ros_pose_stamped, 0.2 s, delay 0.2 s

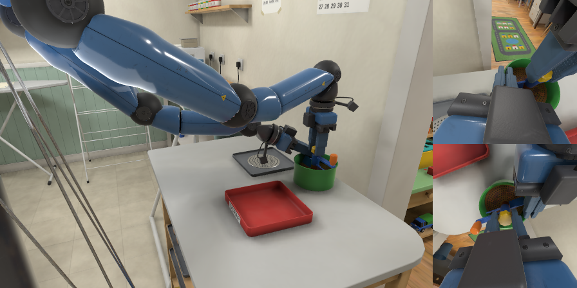R 705 -225 116, 0 0 -100, 43 90 0, 30. L 744 -176 81, 74 -52 -43, -58 -81 0, 6. Base. Camera -9 -698 476, 54 75 -39, 81 -59 -2
right_pose: {position: {x: 0.7051, y: -0.2250, z: 0.1161}, orientation: {x: 0.221, y: 0.975, z: 0.002, w: 0.000}}
right_gripper: {position: 0.0299}
left_pose: {position: {x: 0.7437, y: -0.1765, z: 0.0814}, orientation: {x: 0.806, y: -0.257, z: 0.508, w: 0.163}}
left_gripper: {position: 0.0062}
base: {forward: 0.0000, left: 0.0000, turn_left: 0.000}

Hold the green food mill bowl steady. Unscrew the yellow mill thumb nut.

right_pose: {position: {x: 0.7057, y: -0.2248, z: 0.1151}, orientation: {x: 0.251, y: 0.968, z: 0.002, w: 0.000}}
right_gripper: {position: 0.0419}
left_pose: {position: {x: 0.7439, y: -0.1769, z: 0.0813}, orientation: {x: 0.804, y: -0.256, z: 0.512, w: 0.161}}
left_gripper: {position: 0.0000}
base: {forward: 0.0001, left: -0.0002, turn_left: 0.000}
